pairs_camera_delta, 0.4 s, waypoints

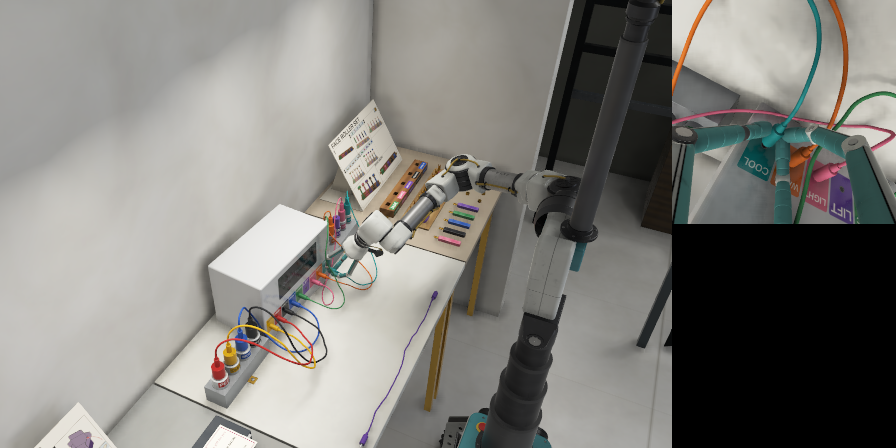R -11 159 2101, -45 53 72, -47 55 -69, 6, tips 0 -20 198, 3 2 200, -4 1 200. Base. Camera 2341, 0 -79 -62

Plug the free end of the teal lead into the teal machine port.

position x=-11 y=-5 z=+3 rotation rx=-6.4 ry=-3.0 rz=+3.3 grip=+27 thumb thumb_x=+0 thumb_y=+23 thumb_z=-8 index index_x=-33 index_y=-19 index_z=-20 middle middle_x=+34 middle_y=-18 middle_z=-20 | base forward=+0 left=+0 turn_left=+0.0
